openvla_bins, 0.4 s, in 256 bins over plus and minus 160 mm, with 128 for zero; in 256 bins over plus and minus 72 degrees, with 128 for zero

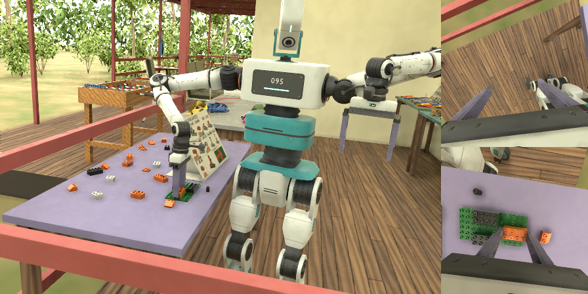R -171 179 1534, -7 96 26, -24 23 -94, 62. L 450 17 1168, -7 96 26, -90 -18 41, 128. Base. Camera 618, 7 -96 -26

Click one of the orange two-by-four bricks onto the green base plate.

128 134 130 128 128 128 105 128 128 128 128 128 128 255 128 128 128
